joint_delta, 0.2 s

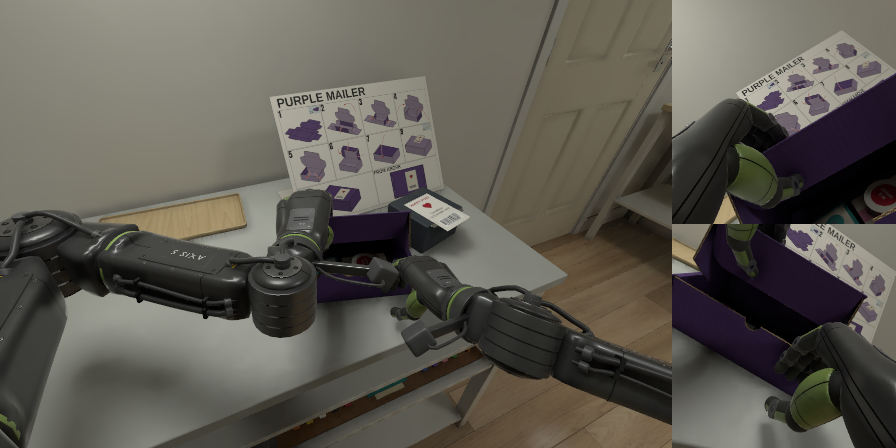R joints 66 40 -77 127 25 -58 70, 459 3 45, 26 36 -89, 82 40 40, 26, tips 15 26 124, 21 67 125, 4 67 125, -13 68 122, -28 70 109. L joints 83 41 -89 134 5 -102 97, 507 130 139, 68 4 -74, -72 -19 -67, 27, tips 15 -25 125, 22 -67 126, 4 -67 126, -12 -72 121, -28 -79 109. Torso joints 259. Base. Head 13 37. Camera 106 19 462, 77 18 -61, 22 -97 0

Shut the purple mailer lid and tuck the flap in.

R525537493504543543478500t500500500i500500500m500500500r500500500l500500500 L505471492496503451513485t500497500i500504500m500503499r500500499l500500500 T501 B500500500 E500500
